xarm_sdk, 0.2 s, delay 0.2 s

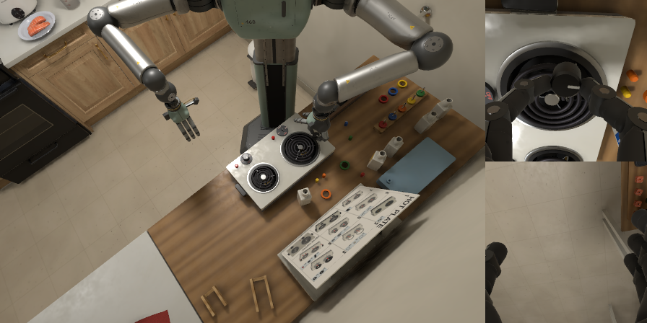R 388 -342 183, 0 0 -100, 78 62 0, 115, tips 0 -67 145, 23 66 147, 0 66 147, -23 66 147. L 380 212 140, 1 -2 -100, 73 68 0, 23, tips 0 21 145, 23 -103 129, 0 -20 147, -23 -103 129. Base. Camera 963 122 1204, -38 -17 -91, -13 98 -13
right.set_servo_cartesian([388.1, -342.3, 183.2, 179.9, 0.0, 128.6])
right.set_gripper_position(773)
right.move_thumb(0.0, -66.7, 144.8)
right.move_index(23.0, 65.5, 146.7)
right.move_middle(0.0, 65.7, 146.7)
right.move_ring(-23.0, 65.5, 146.9)
left.set_servo_cartesian([380.0, 211.7, 140.5, -179.9, 1.2, 133.1])
left.set_gripper_position(154)
left.move_thumb(0.0, 20.9, 144.6)
left.move_index(23.0, -102.6, 129.1)
left.move_middle(0.0, -19.7, 147.5)
left.move_ring(-23.0, -102.9, 128.9)
base.move(0.0, 0.0, 0.0)

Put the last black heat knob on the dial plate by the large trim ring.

right.set_servo_cartesian([387.9, -342.7, 182.8, 179.9, 0.0, 128.6])
right.set_gripper_position(775)
right.move_thumb(0.0, -66.8, 144.7)
right.move_index(23.0, 64.9, 146.6)
right.move_middle(0.0, 66.3, 146.9)
right.move_ring(-23.0, 64.6, 146.8)
left.set_servo_cartesian([344.1, 103.3, 126.0, -179.9, 1.5, 135.3])
left.set_gripper_position(57)
left.move_thumb(0.0, 11.2, 141.1)
left.move_index(23.0, -102.8, 129.5)
left.move_middle(0.0, -5.0, 142.4)
left.move_ring(-23.0, -102.2, 129.0)
